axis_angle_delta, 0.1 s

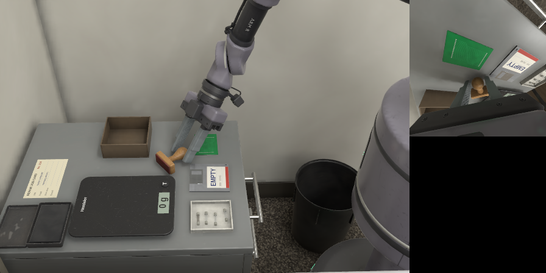R 531 232 19, 8 57 -82, -99 14 0, 39. Camera -54 767 757, 52 -55 -66, -72 -69 0

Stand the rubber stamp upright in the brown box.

position: 0.0 0.0 0.0; rotation: -0.24 0.15 -0.96 0.1; gripper: 2.3
